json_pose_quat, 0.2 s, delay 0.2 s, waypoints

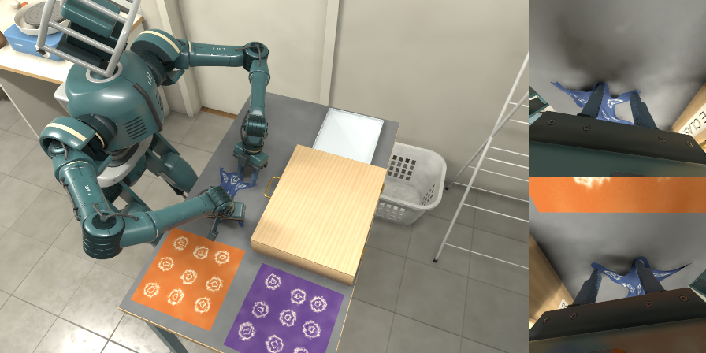R 428 -109 18, -8 31 -95, -97 -26 0, 61. L 409 53 16, -10 -29 -95, 95 -31 -1, 46. Base. Camera 827 -661 1091, -27 55 -79, 92 38 -5
{"right": {"position": [0.428, -0.109, 0.018], "rotation": [0.100, -0.784, 0.599, 0.127], "gripper": 0.061}, "left": {"position": [0.409, 0.053, 0.016], "rotation": [0.088, 0.798, 0.582, -0.129], "gripper": 0.046}, "base": [0.000, 0.000, 0.000]}

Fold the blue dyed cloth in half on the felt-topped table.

{"right": {"position": [0.427, -0.109, 0.014]}, "left": {"position": [0.409, 0.052, 0.013], "rotation": [0.085, 0.803, 0.576, -0.129]}}
